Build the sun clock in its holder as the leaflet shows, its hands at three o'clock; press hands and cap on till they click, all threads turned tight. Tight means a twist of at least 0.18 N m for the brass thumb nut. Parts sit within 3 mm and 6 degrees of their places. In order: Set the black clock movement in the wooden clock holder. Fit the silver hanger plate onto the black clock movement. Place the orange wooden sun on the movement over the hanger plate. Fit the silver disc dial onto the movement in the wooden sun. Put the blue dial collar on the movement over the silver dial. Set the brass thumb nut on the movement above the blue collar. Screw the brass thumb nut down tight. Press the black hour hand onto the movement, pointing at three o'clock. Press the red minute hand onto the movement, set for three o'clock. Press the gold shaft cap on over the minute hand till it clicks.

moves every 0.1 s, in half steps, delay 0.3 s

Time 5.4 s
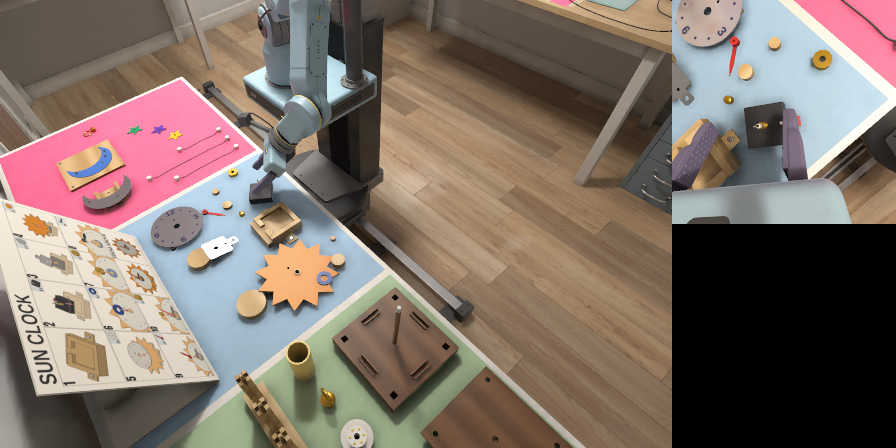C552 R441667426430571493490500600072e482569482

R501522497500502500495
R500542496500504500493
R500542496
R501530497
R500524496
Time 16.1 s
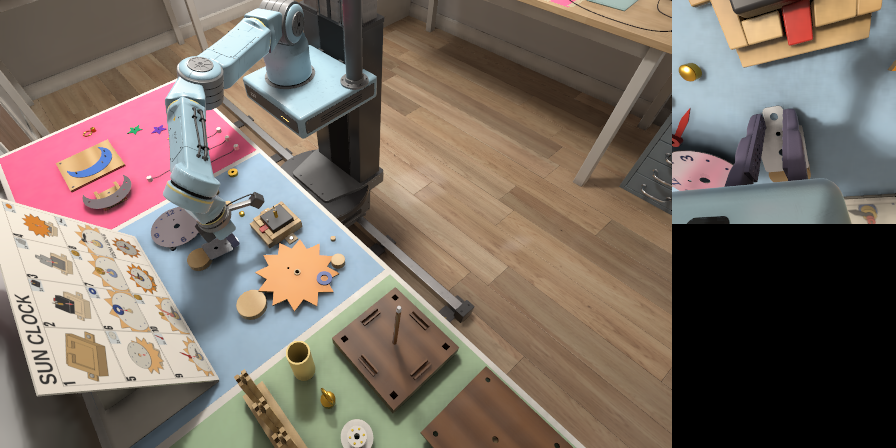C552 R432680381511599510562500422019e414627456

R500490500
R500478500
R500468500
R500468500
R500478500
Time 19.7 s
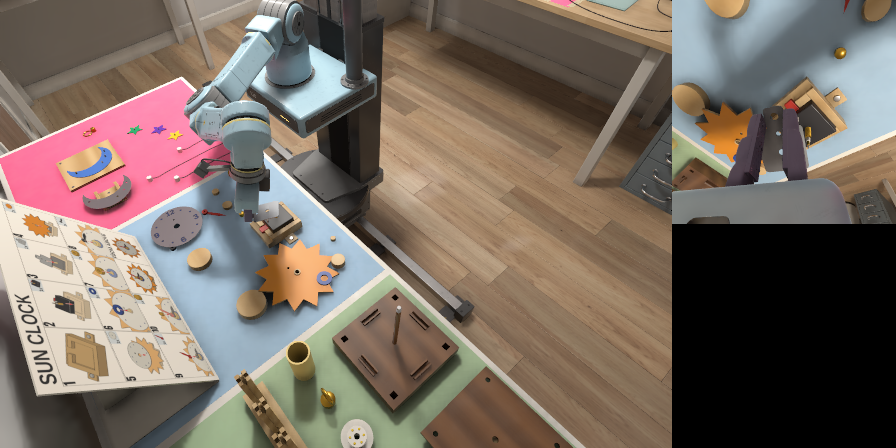C552 R443661387481597484484512598019e414647457

R501500502
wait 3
R500500500500502500500
R502500499500504500500
R503500501500508500500
R503498501501510502500
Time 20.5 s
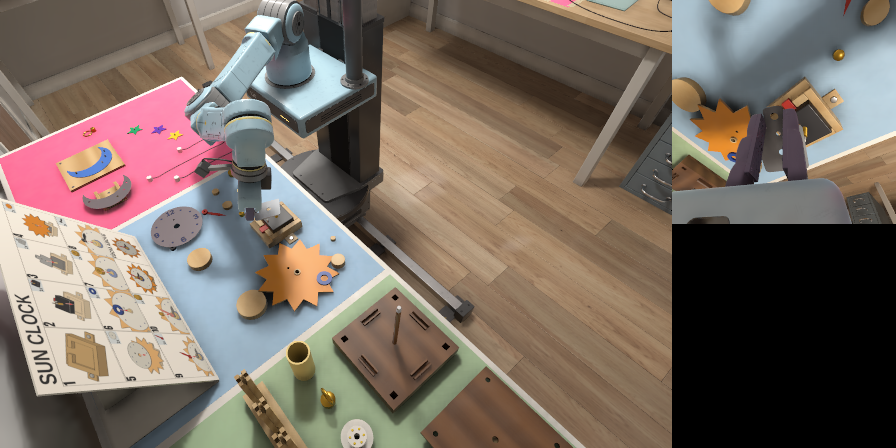C552 R444661387481597485483512598019e414647457

R503496501501510502500e506494498
R505498502500512500500
R505500502500514500500
R503496503500518500500
R505496502500520500500
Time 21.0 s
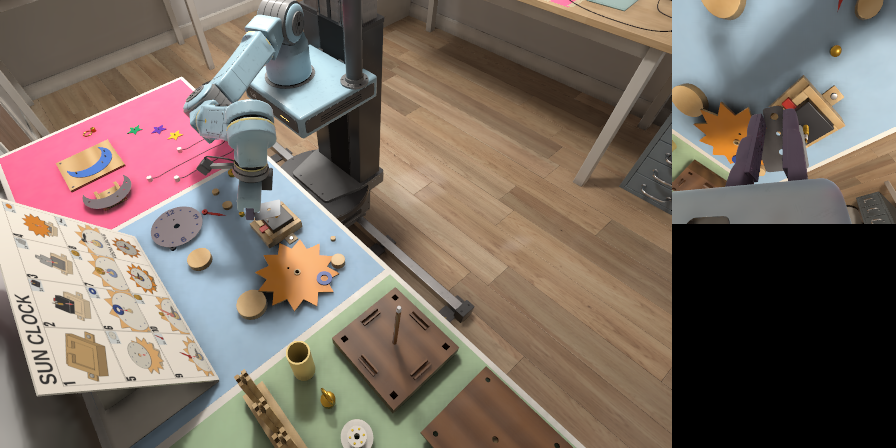C552 R445661388479597487491512599019e414645456

R507496501500522500500
R508496503500524500500e506480498
R508496503501526502500
R509498505503528501500
R510496504502530499500e513476495
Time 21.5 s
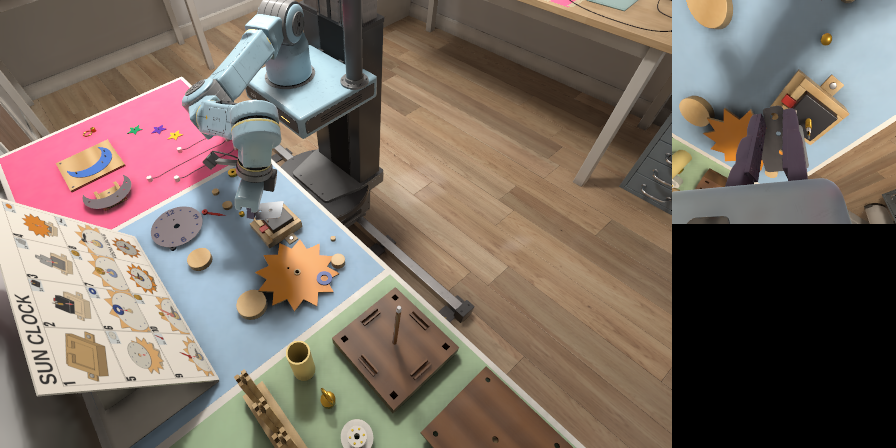C552 R446660388476597491512512599019e415639456

R510496504500532500500e512482497
R510496504500534500500e512476497
R511496506500538500500e515472494
R511496506503540501500e516474498
R511496506503542501500e518474497
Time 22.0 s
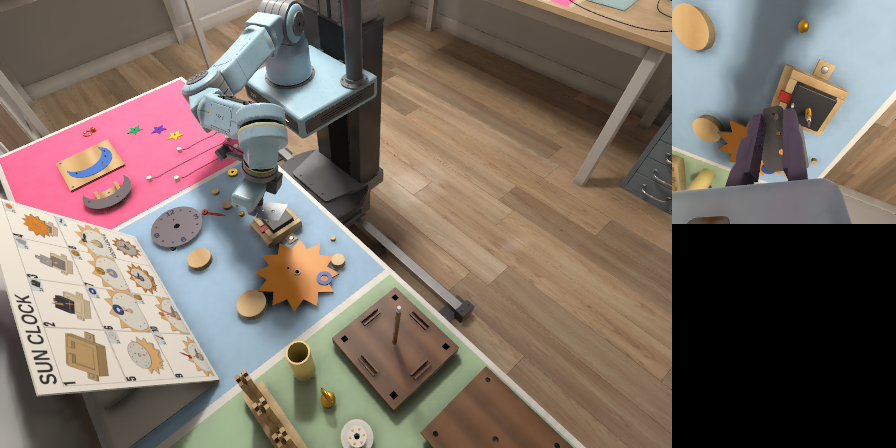C552 R449659390475597499537511592019e418632455

R510496504502544499500e518476497
R513496505502546499500e518476497
R513496505502550499500e518480497
R511496506500550500500e516482496
R511498506502552499500e514482498
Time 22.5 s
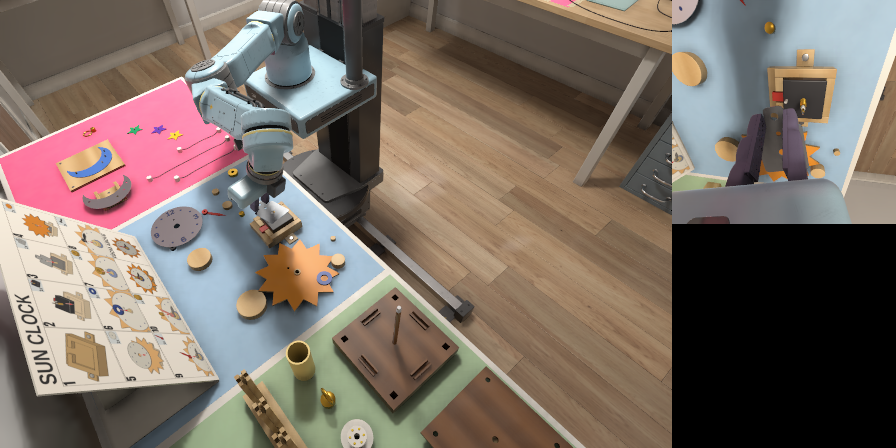C552 R452658391477597510570509571019e423626454

R513496505502554499500e514484498
R513496505502556499500e511488500
R510498504502556499500e506492500
R510498504502558499500e501496502
R510498504502560499500e498496501
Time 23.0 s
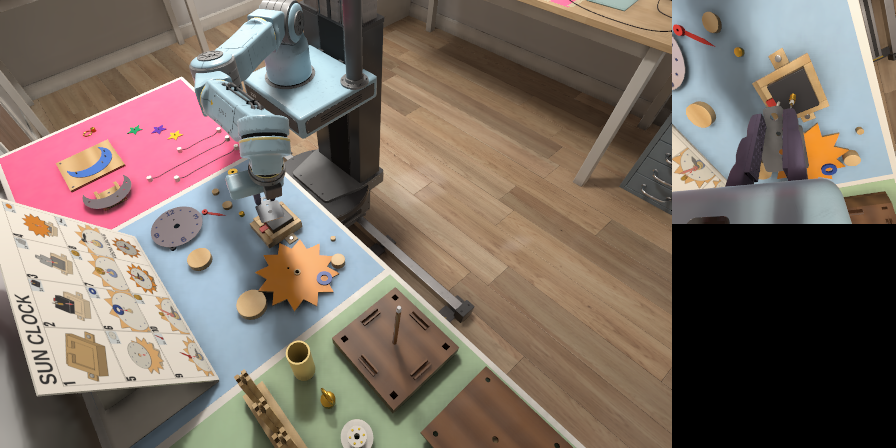C552 R455657393485597521595508529019e426621453

R510498504502560499500e493498503
R510498503501560497500e486500503
R510498503499562498500e478504505
R507500501499564498500e471506508
R509498501501566497500e470508510
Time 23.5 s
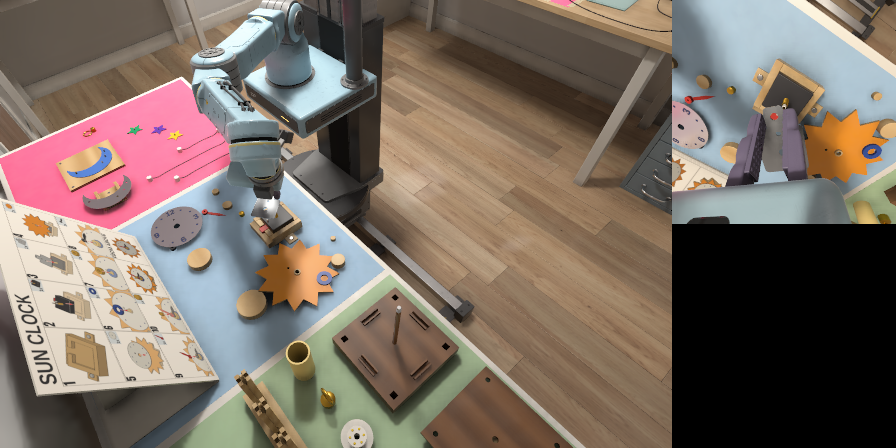C552 R458657394502596527595507468019e425620454

R506498500501566497500e469510508
R506498498499566498500e465512510
R504498498499568498500
R502500499499570498500e458506515
R501498497499568498500e458508519
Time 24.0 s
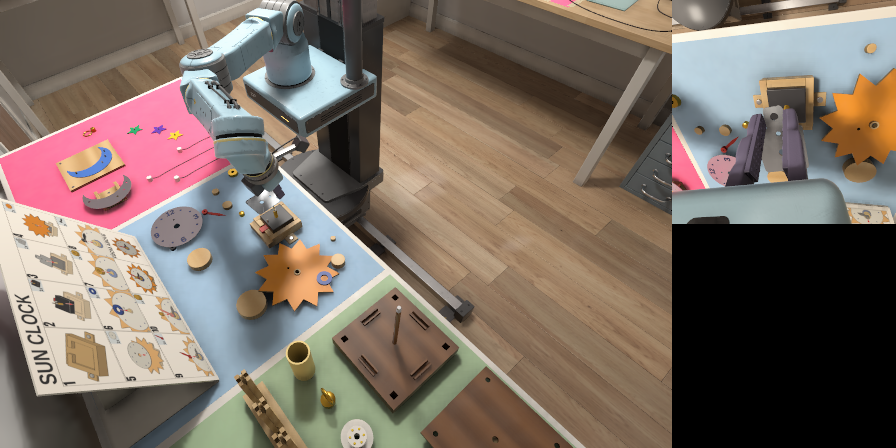C552 R460656394517596522564506423019e417623456

R500498496499568498500e462506518
R498496494499566498500
R498498494499562498500e468500517
R496498495497562499500
R496500495497560499500
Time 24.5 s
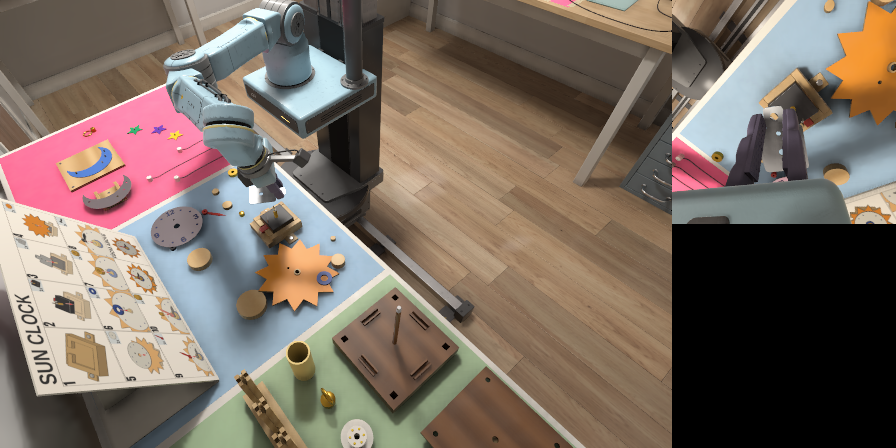C552 R461656393528596504499505400019e407623460

R494496496497558499500e478482515
R493498494499556498500
R493498494500556500500e486480514
R492496497498554501500e488474513
R490496497498552501500
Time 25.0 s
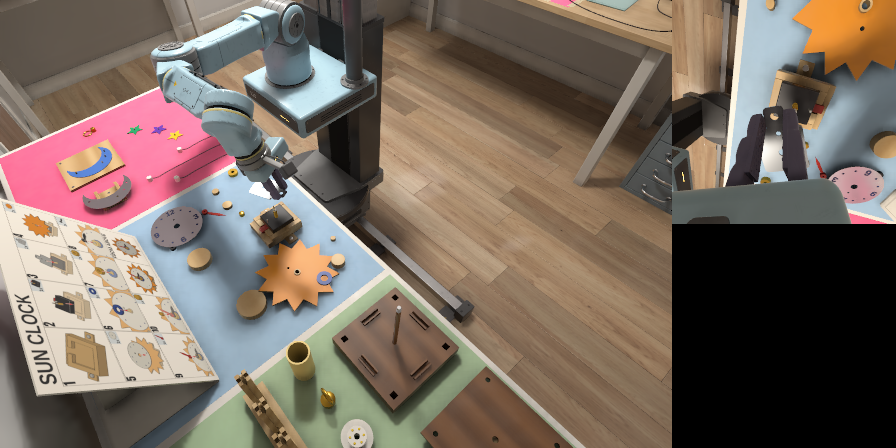C552 R460655392527595488450503413019e400619465

R490496496498548501500
R491496495498548501500
R491496495500548500500e505472507
R490496496500546500500e507472506
R490498496498544501500
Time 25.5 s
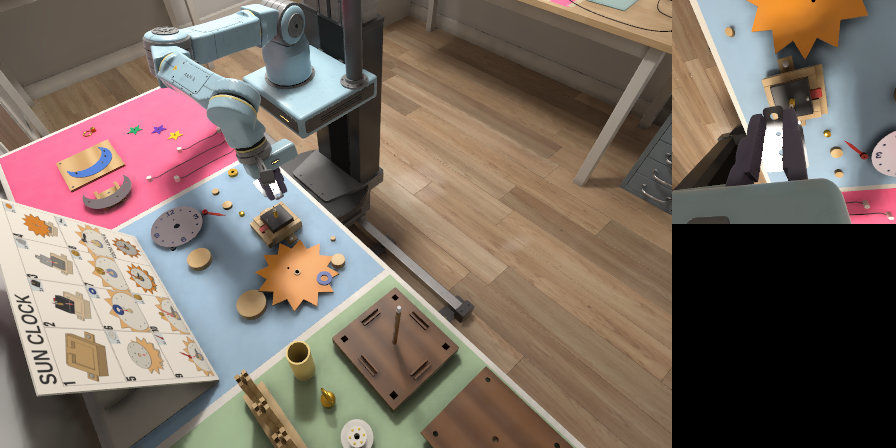C552 R457655391518595476415502447019e399611468

R490496497498542501500
R490496497498540501500
R490496497498540501500
R490496497500538500500
R488494498500538500500
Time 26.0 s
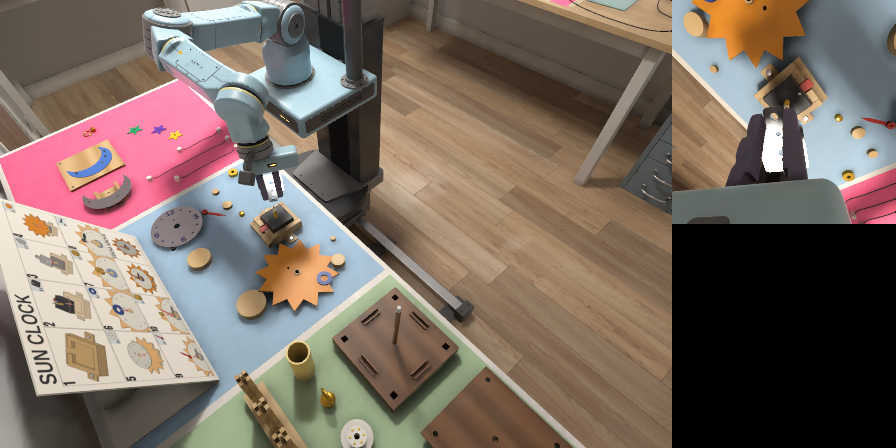C552 R454654390505595469400502491019e402602469

R488494498499538503500e522476500
R490496497499536503500
R490496497500534500500
R488494498500532500500
R490494497501532502500
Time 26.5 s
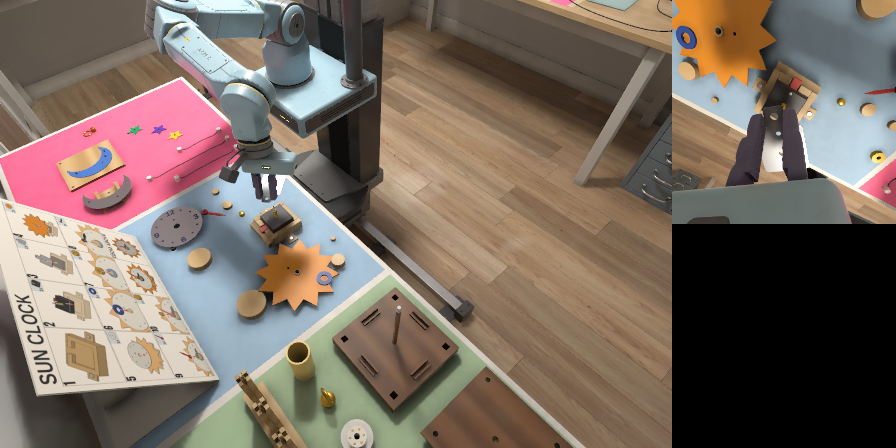C552 R452653389493595469403501523019e407595470

R490496497501532502500
R491496499499528503500
R491496499498526501500e514494497
R491496499500524500500
R493496499500522500500
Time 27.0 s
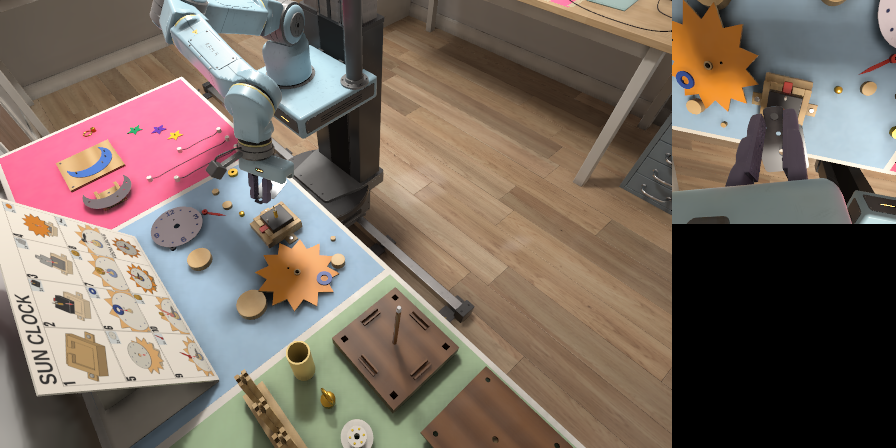C552 R449651388484595473414500552019e414589469

R495496498500520500500
R493496499501518502500
R494498500501516502500
R496498500500514500500
R496498500500512500500
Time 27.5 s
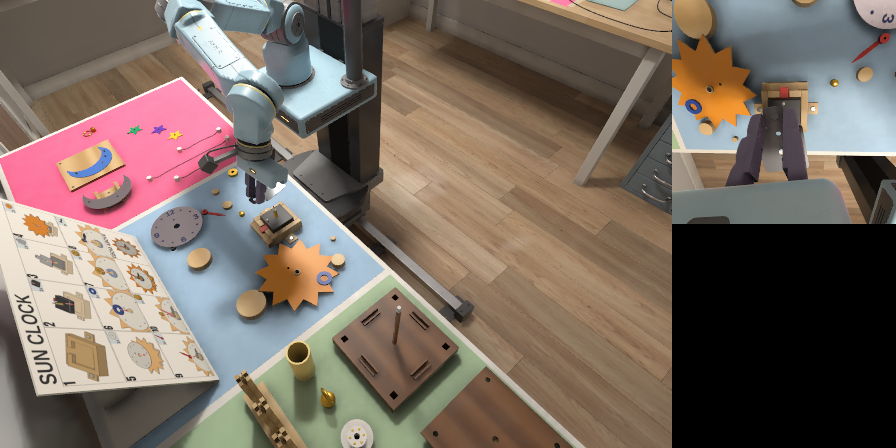C552 R447651388478595477427500569019e417588469

R497498499500508500500
R500498500500506500500
R498498501500504500500
hold
R500500500
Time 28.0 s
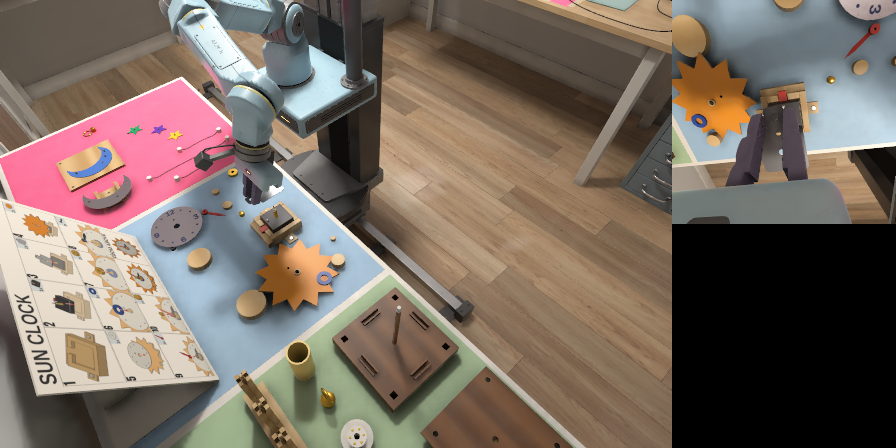C552 R446650388475595479435499576019e420587468

hold
hold
R500522500
R500544500e489524489
R500552500
R500548500
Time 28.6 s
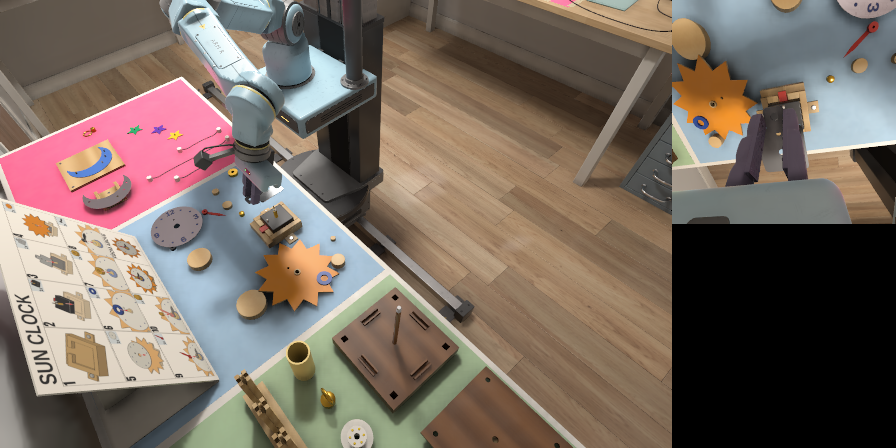C552 R446653388475595480436499577019e419588468

R502530499
hold
hold
hold
R503510501
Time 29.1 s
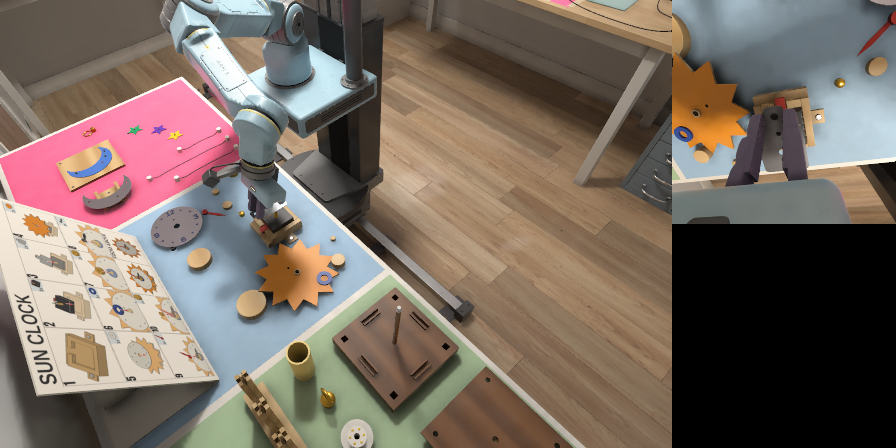C552 R446661388475595480436499577019e418593466

R503518501498500501500
R502526499
R502526499
R500518500
R500506500
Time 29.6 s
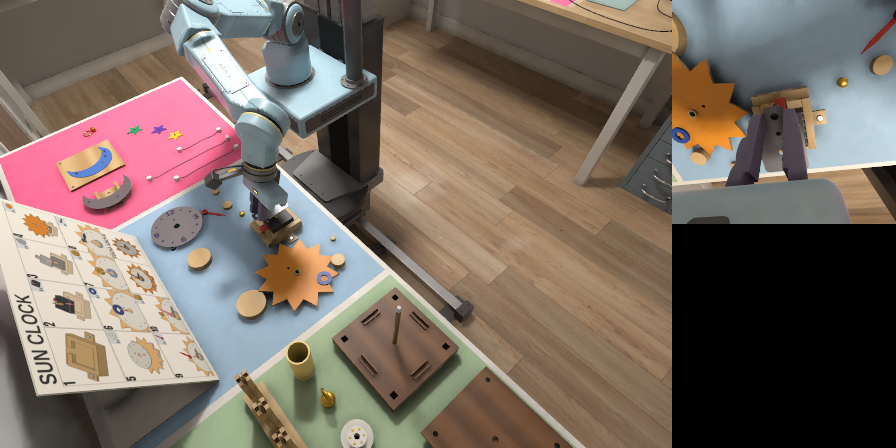C552 R446664388474594479436500577019e418594465

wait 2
R498502501
R498506501
R497510499
R500510500
hold
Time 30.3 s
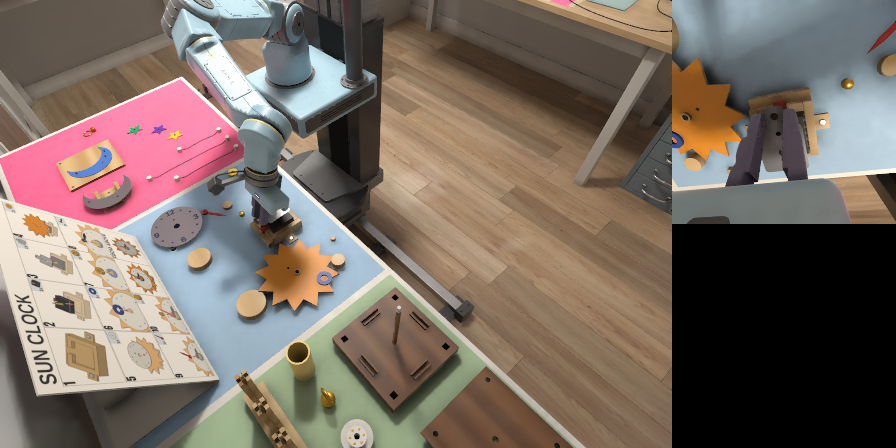C552 R446667388474594479436500577019e418595465

hold
hold
R500506500e495510498
R500514500
R500518500
